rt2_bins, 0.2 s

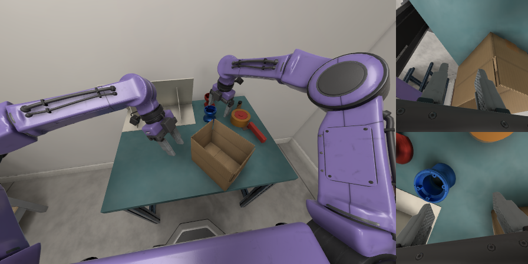R 628 -187 139, 10 7 -99, -81 -57 -12, 94. L 393 32 186, -27 -34 -90, 82 -57 -4, 44. Base. Head -8 50. Camera 127 -11 572, 64 -9 -77, -14 -99 0

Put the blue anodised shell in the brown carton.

0 137 132 131 111 113 184 0 135 130 134 134 120 109 136 128 128 128 128 128
